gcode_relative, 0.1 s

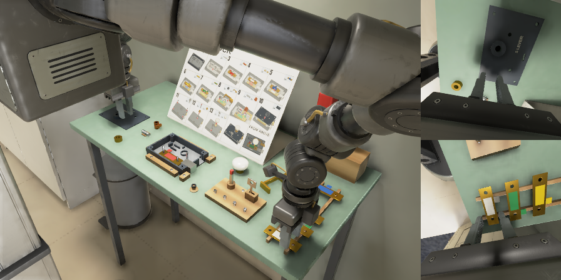R 325 -430 37, 0 0 -100, 100 0 0, 35. L 398 274 46, 0 0 -100, 100 0 0, 24. Base. Camera -173 -649 659, 60 56 -57, 68 -74 0

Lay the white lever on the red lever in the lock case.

T1 G91 G1 X0.4 Y0.2 Z-2.1
